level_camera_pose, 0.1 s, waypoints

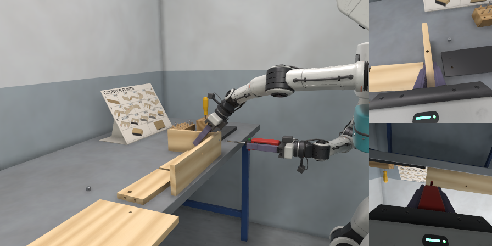R 260 355 1181, -90 0 43, -43 0 -90, 42. L 46 367 1278, -58 77 27, 43 1 90, 18. Base. Camera 420, -1 21 98, 100 3 0
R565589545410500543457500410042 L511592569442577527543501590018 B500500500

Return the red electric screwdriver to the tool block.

R565589545410500543457500410032 L511592569441576528543501590000 B501500500
